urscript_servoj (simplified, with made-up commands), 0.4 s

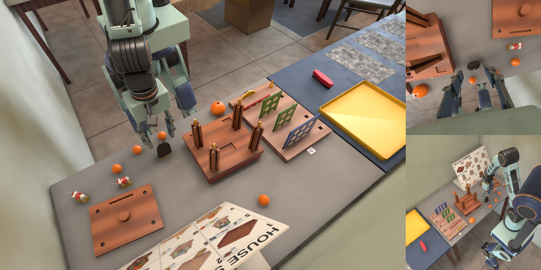R joints 16 30 -4 124 4 26 -23, 402 -128 89, 0 0 -100, 0 -100 0, 60. Torso joints 383. Base. Camera 804 -210 629, -50 29 -81, 54 84 -4
servoj([0.2755, 0.5213, -0.0644, 2.1681, 0.0720, 0.4524, -0.3963])
rq_move(144)
set_torso([0.383])
set_base([0.000, 0.000, 0.0000])

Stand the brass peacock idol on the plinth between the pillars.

servoj([0.2909, 0.6088, -0.0501, 2.1610, 0.0773, 0.3716, -0.4130])
